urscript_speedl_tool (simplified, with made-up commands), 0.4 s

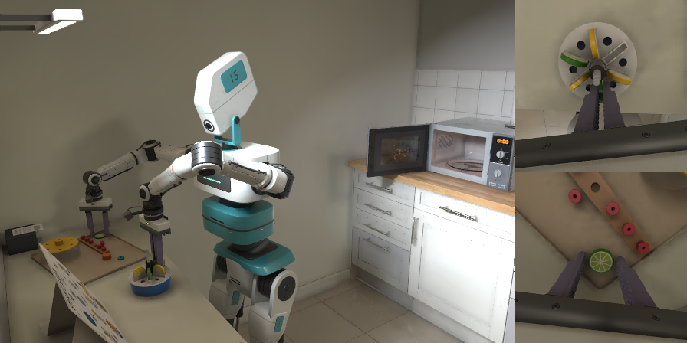R -721 760 1735, 0 100 0, -100 0 4, 55. L -365 693 1334, 0 100 1, -68 -1 74, 8. Base. Camera 778, -1 27 96, 100 3 0

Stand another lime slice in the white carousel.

right: speedl(in_tool([0.000, 0.000, 0.000, 0.00, 0.00, 0.00]), a=5)
right: rq_move(154)
left: speedl(in_tool([0.000, 0.000, 0.012, 0.00, 0.00, 0.00]), a=5)
left: rq_move(215)
set_base([0.000, 0.000, 0.000])
